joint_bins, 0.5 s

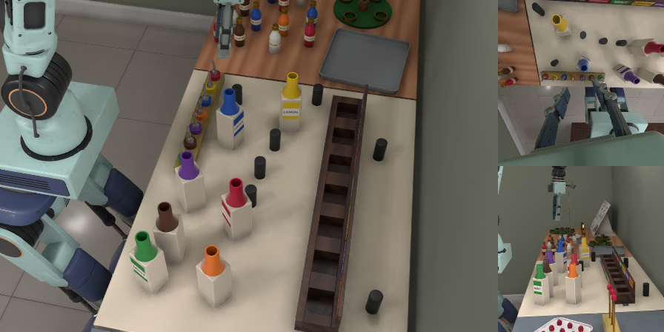R joints -4 9 34 104 -2 74 22, 342 231 1092, -10 -3 -99, 30 -95 0, 56. Torso joints 340. Base. Camera 606 -750 1903, -13 62 -77, 98 20 0

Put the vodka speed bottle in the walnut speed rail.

122 165 130 124 102 126 82 88 128 128 128 128
